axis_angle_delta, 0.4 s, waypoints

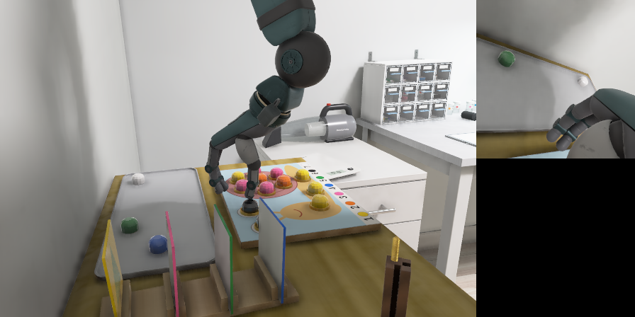R 375 -159 850, 0 0 -100, 87 -49 0, 41, tips 15 19 125, 21 75 125, 4 76 126. Camera 323 413 1085, 7 -95 -30, -100 -7 -4

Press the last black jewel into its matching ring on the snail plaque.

position: -1.0 -0.1 6.0; rotation: -0.50 -0.61 0.62 1.5; gripper: 4.2; thumb: 0.0 -0.1 0.0; index: 0.0 0.1 0.0; middle: 0.0 0.0 0.0
